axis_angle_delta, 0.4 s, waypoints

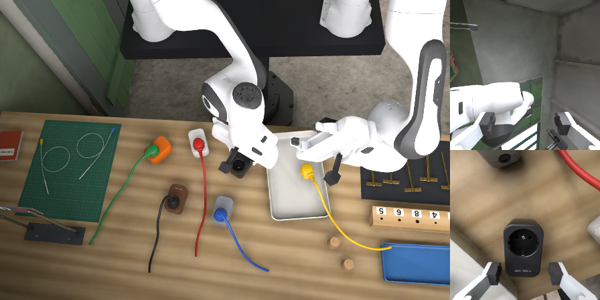R 644 -2 57, 12 -7 -99, -53 -85 0, 60. L 683 157 274, 0 -87 50, 0 50 87, 76. Camera 1069 50 1083, -39 -10 -92, -4 100 -9

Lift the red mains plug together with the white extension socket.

right position: -0.9 -3.0 5.0; rotation: 0.01 0.07 1.00 13.2; gripper: 4.6
left position: 0.0 0.0 0.1; rotation: 0.51 -0.22 0.83 0.2
